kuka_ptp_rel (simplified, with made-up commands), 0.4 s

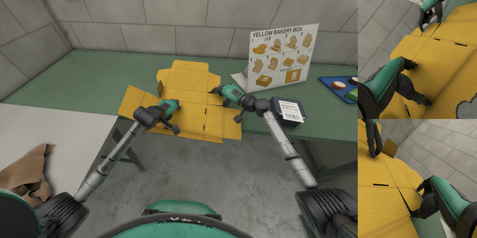R joints 27 24 -16 79 87 -35 -71, 637 -151 44, 54 34 -77, 51 59 63, 38, tips 10 9 124, 15 80 125, 6 44 75, -10 40 66, -22 39 60. L joints 14 19 -28 111 9 -56 6, 515 65 20, 30 -3 -95, -85 45 -28, 96, tips 16 15 121, 21 -104 125, 3 -103 126, -13 -107 121, -28 -104 102. Torso joints 258. Base. Head 4 46. Camera 124 5 504, 61 5 -79, 7 -100 -1

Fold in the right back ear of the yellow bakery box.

R: PTP_REL {A1 0.94, A2 0.09, A3 -1.03, A4 -0.23, A5 -1.87, A6 0.01, A7 1.84}
R: GRIP(30.9)
R: SET_thumb({thumb_x 3.3, thumb_y 3.2, thumb_z -0.7})
L: PTP_REL {A1 8.06, A2 -2.69, A3 0.22, A4 -6.70, A5 8.21, A6 -13.46, A7 -1.25}
L: GRIP(88.4)
L: SET_thumb({thumb_x -2.6, thumb_y -3.2, thumb_z 1.1})
L: SET_middle({middle_x 0.1, middle_y -2.5, middle_z -0.6})
